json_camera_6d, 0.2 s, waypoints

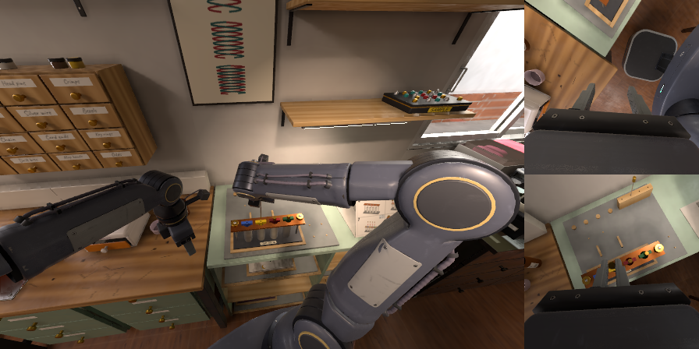R -6 79 617, 10 30 95, 98 16 -15, 12. L -225 203 532, 0 78 63, 60 50 -62, 60. Base. Camera 737, 0 -77 -63
{"right": {"position": [-0.006, 0.079, 0.617], "rotation": [0.193, -0.941, 0.277, 0.976, 0.156, -0.151], "gripper": 0.012}, "left": {"position": [-0.225, 0.203, 0.532], "rotation": [0.799, -0.377, 0.469, 0.601, 0.503, -0.621], "gripper": 0.060}, "base": [0.000, 0.000, 0.000]}

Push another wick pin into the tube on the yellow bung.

{"right": {"position": [-0.007, 0.092, 0.628], "rotation": [0.193, -0.941, 0.277, 0.976, 0.156, -0.151], "gripper": 0.009}, "left": {"position": [-0.224, 0.203, 0.532], "rotation": [0.808, -0.373, 0.457, 0.589, 0.513, -0.624], "gripper": 0.060}, "base": [0.000, 0.000, 0.000]}
